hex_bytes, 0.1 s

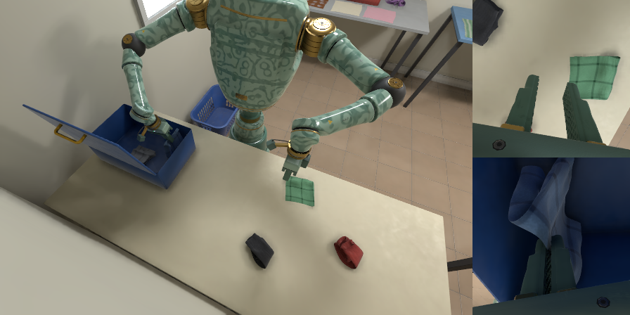R -310 828 662, 32 95 8, -88 26 40, 3. L 192 667 384, -4 100 -7, 42 8 91, 27. Base. Camera 960, 1 83 56, 100 -1 0

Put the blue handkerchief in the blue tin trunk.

801869810800800800FC2800800800800800800C04800800800
